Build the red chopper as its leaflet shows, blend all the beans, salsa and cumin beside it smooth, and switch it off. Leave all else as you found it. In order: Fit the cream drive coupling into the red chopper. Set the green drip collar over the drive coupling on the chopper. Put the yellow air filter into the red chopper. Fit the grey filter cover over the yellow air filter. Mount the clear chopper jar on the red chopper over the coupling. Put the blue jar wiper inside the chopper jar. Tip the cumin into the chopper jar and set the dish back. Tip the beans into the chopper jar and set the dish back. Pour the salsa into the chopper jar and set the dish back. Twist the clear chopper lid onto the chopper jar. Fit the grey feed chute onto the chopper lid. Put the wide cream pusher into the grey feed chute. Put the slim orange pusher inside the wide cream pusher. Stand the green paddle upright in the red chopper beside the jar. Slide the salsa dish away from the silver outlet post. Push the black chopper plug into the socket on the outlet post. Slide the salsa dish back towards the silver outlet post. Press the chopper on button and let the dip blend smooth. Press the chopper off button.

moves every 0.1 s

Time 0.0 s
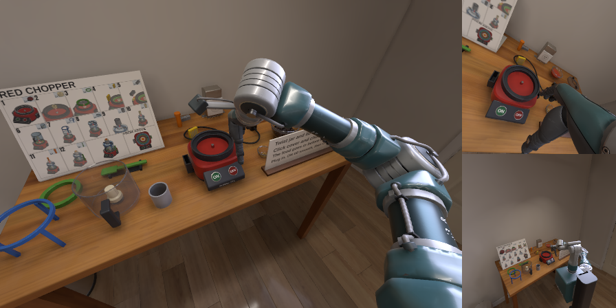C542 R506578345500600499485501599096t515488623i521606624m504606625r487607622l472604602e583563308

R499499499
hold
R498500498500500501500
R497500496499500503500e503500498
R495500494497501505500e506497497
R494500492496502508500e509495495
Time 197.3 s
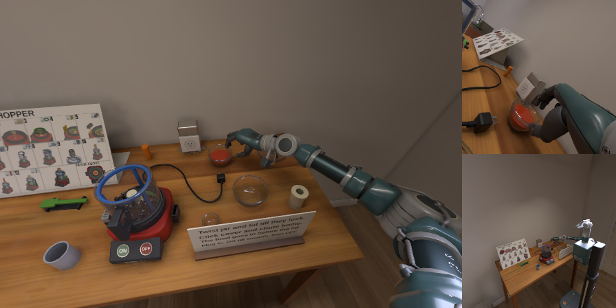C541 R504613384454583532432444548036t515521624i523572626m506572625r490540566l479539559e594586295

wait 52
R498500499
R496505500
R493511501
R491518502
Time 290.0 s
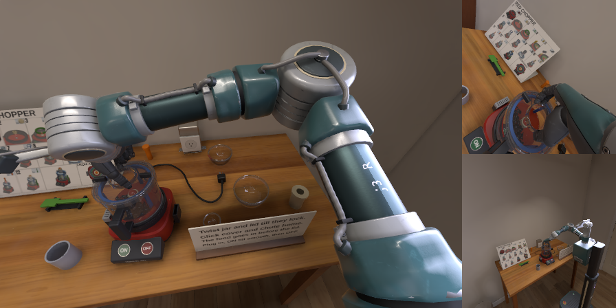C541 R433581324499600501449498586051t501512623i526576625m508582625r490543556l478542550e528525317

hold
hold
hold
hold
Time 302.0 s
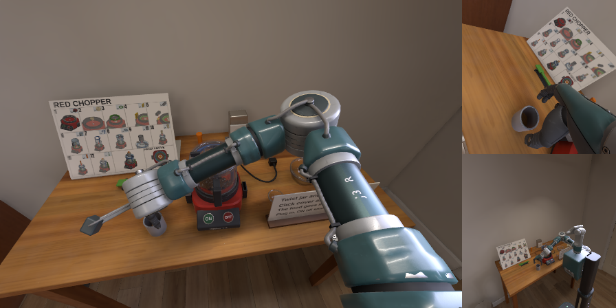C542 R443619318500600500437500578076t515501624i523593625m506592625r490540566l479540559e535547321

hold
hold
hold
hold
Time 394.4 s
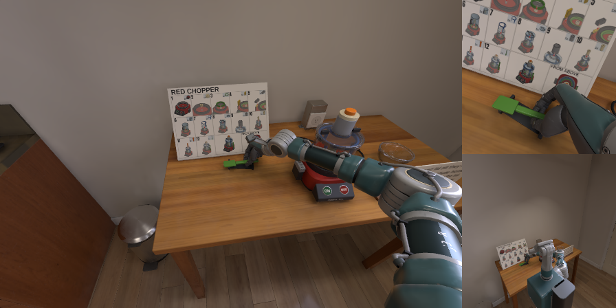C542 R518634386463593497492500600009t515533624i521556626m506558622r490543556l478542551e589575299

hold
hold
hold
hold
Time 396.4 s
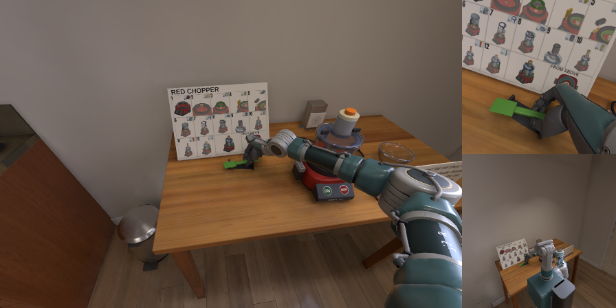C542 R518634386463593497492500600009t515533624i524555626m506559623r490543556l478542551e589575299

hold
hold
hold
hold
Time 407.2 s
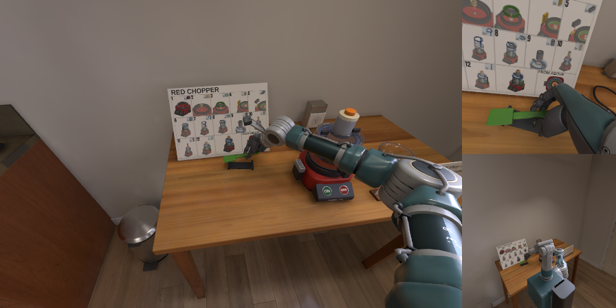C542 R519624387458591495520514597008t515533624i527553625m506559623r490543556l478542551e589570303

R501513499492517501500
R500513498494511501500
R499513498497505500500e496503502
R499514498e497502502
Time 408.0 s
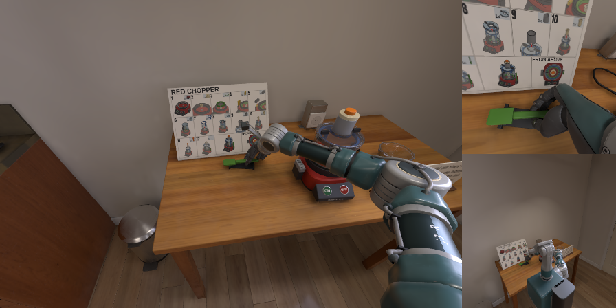C542 R519634385457590495533521592007t515533624i527553625m506558623r490543556l478542551e586573303

hold
R499499499
Rt507513496i494488494m501498499
Rt502504499i498496499m500499500
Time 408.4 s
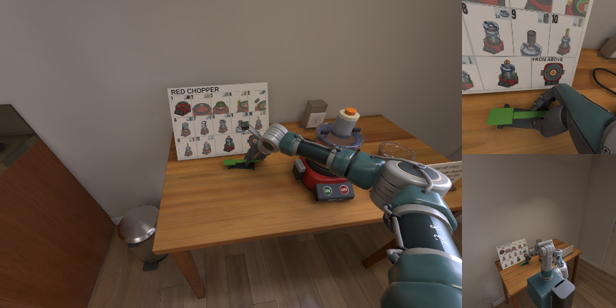C542 R518634385457590495533521592008t515533624i526554625m506559623r490543556l478542551e586574303

Rt500499500i501500500m500501500
Rt500498500i501501500
Rt500498500m500502500
Rt501498500i500502500m500503500
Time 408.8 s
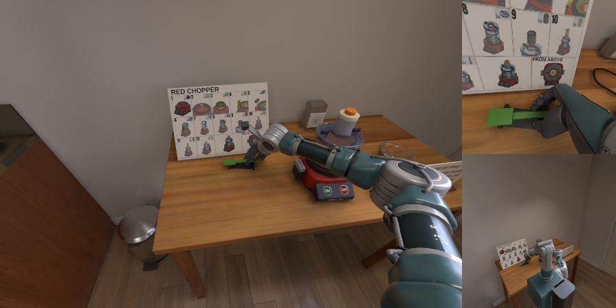C542 R518634385457590495533521592012t514531624i528556626m506560623r490543556l478542551e586574303

Rt501495500i500507499m500507500r500499501l500499501
Rt501490500i500518499m500515501r500498505l500499504
Rt500492500i498515500m500517502r500499504l500499503
Rt500496500i498509500m500517502r500499507l501499506
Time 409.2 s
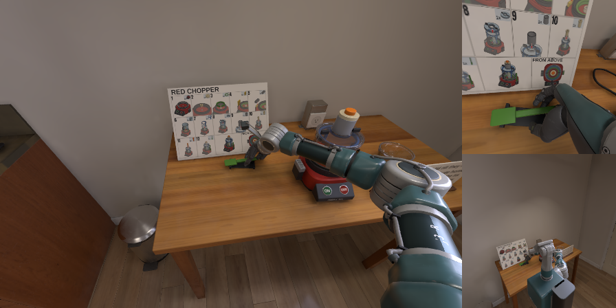C542 R518633385457590495532520592034t515522624i527571625m506571623r490541560l478540554e586573303

Ri497502501m500514503
Ri498500500m500511503r500499505
Rm500502501l500500502
Rm500500502
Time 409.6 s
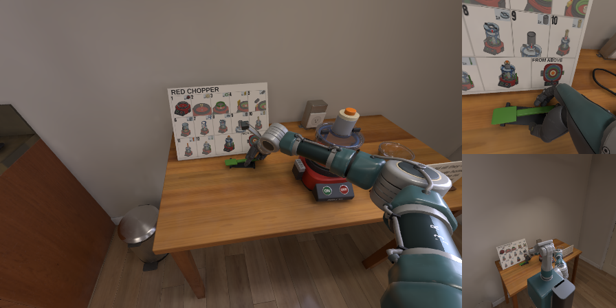C542 R518633386457590495533520592038t515522624i524572625m506579625r490540566l479540559e586573303

Rl500499501
R499501499501499500500m500499501
R498501498502496500500m501499501
R497501498504492500500
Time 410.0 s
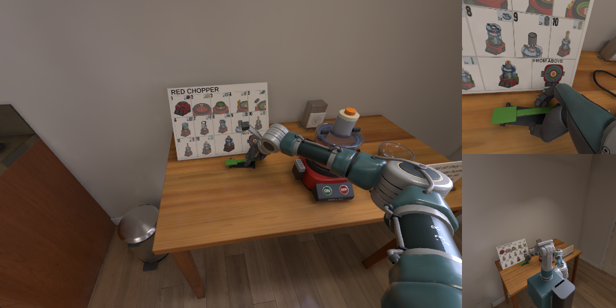C542 R518633386457590496531519593037t515522624i524572625m506577625r490540566l479539560e586574303

R497500498505489499500m500499501
R497499499506487498500
R497499499507486498500
R498499499507486499500m500499499
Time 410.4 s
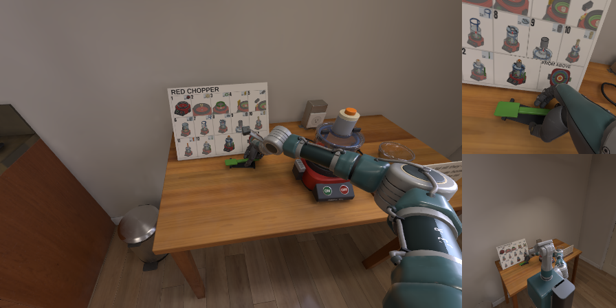C543 R518634385460592496512510599036t515522624i524572625m506576626r490540566l479539560e587574301

R498498499507486499500m500498499
R498498499507488499500m500497499
R498498499506490499500m500497499
R498499499504492499500m500497500
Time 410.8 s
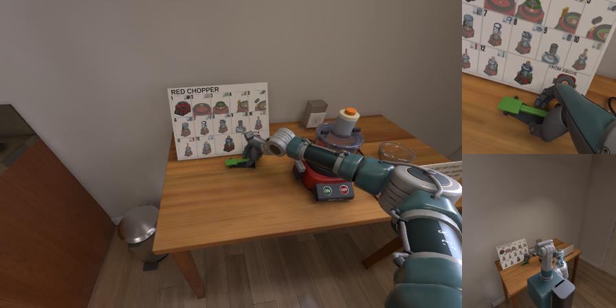C542 R517633386462592497496501600035t515522624i524572625m506573625r490540566l479539560e589575300

R499499499502495499500
hold
R499499498501499500500
hold
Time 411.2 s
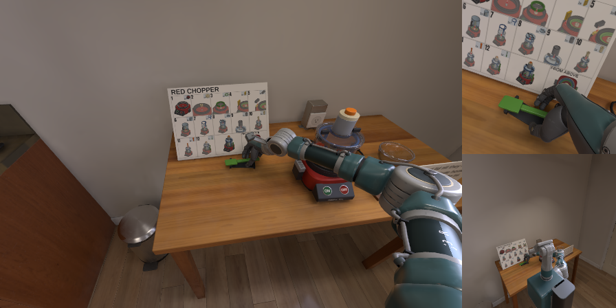C543 R517633386463593497493500600034t515522624i524572625m506571625r490540566l479539560e589575300

R499500499500500500500
R499500499
hold
hold
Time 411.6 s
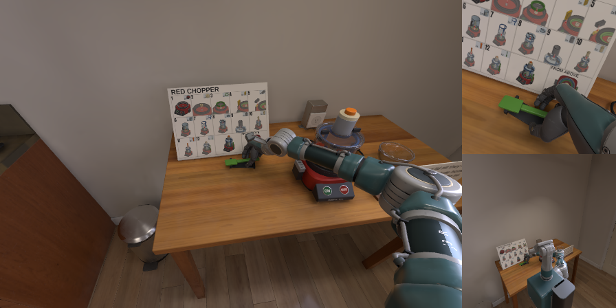C543 R517633386462593497493500600034t515522624i524572625m506571625r490540566l479539560e589575300

hold
hold
hold
hold
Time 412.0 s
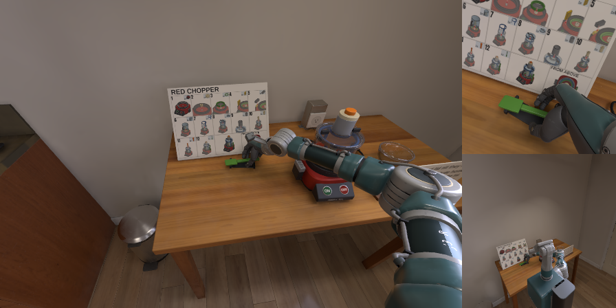C542 R517633386462593497493500600034t515522624i524572625m506571625r490540566l479539560e589575300

hold
hold
hold
hold
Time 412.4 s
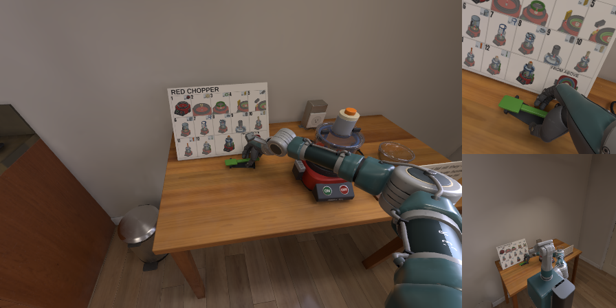C542 R517633386462593497493500600034t515522624i524572625m506571625r490540566l479539560e589575300

hold
hold
hold
hold
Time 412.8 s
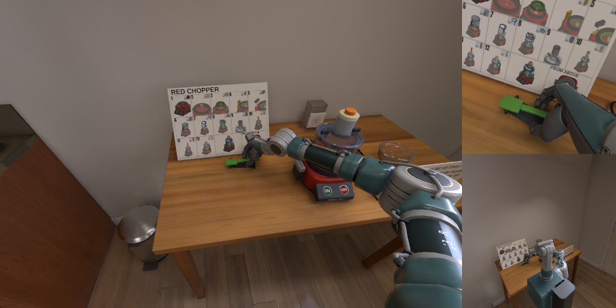C542 R517633386462593497493500600034t515522624i524572625m506571625r490540566l479539560e589575300

hold
hold
hold
hold
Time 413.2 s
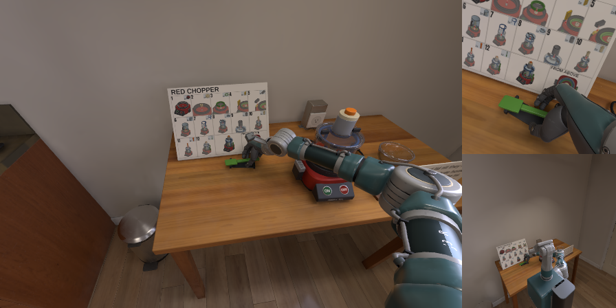C542 R517633386462593497493500600034t515522624i524572625m506571625r490540566l479539560e589575300

hold
hold
hold
hold
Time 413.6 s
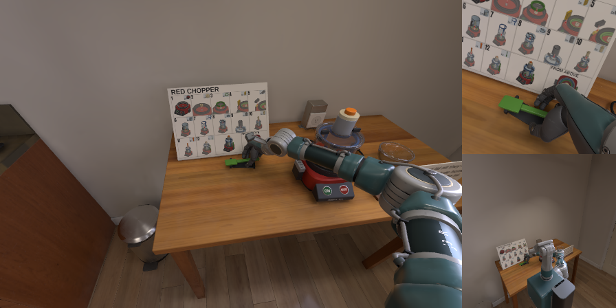C542 R517633386462593497493500600034t515522624i524572625m506571625r490540566l479539560e589575300

hold
hold
hold
hold
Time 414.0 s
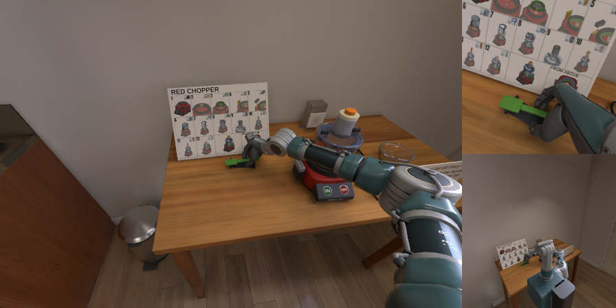C542 R517633386462593497493500600034t515522624i524572625m506571625r490540566l479539560e589575300

hold
hold
hold
hold
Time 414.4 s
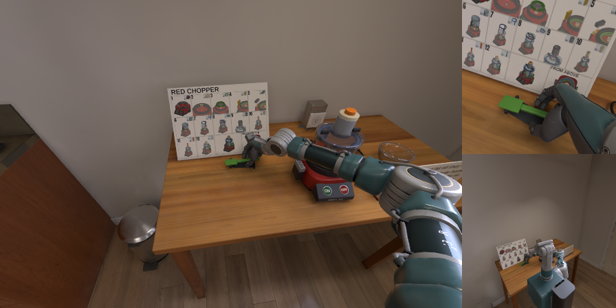C542 R517633386462593497493500600034t515522624i524572625m506571625r490540566l479539560e589575300

hold
hold
hold
hold
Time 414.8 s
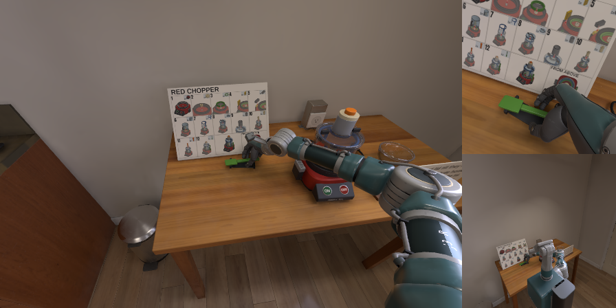C542 R517633386462593497493500600034t515522624i524572625m506571625r490540566l479539560e589575300

hold
hold
hold
hold
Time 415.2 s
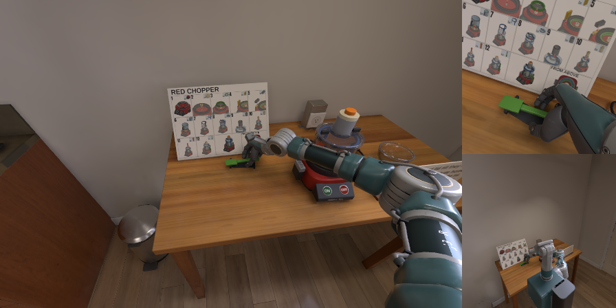C542 R517633386462593497493500600034t515522624i524572625m506571625r490540566l479539560e589575300

hold
hold
hold
hold
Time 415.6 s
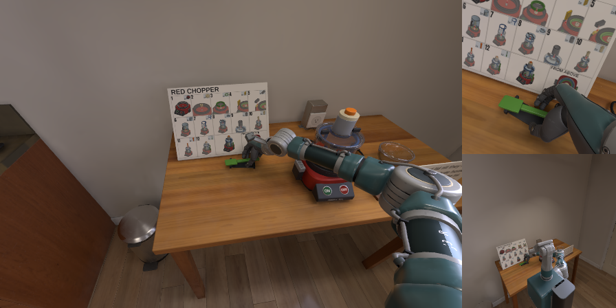C542 R517633386462593497493500600034t515522624i524572625m506571625r490540566l479539560e589575300

hold
hold
hold
hold
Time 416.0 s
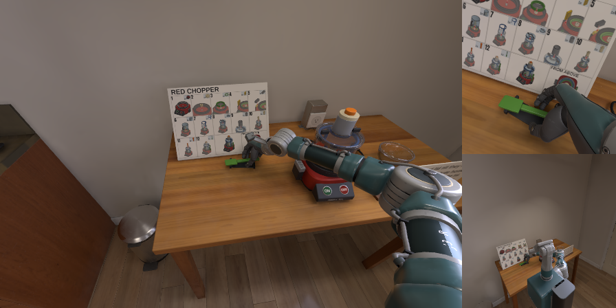C542 R517633386462593497493500600034t515522624i524572625m506571625r490540566l479539560e589575300

hold
hold
hold
hold
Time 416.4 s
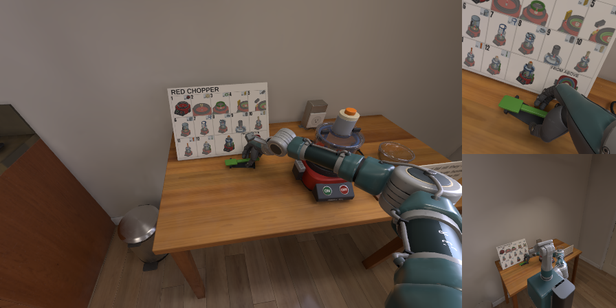C542 R517633386462593497493500600034t515522624i524572625m506571625r490540566l479539560e589575300

hold
hold
hold
hold
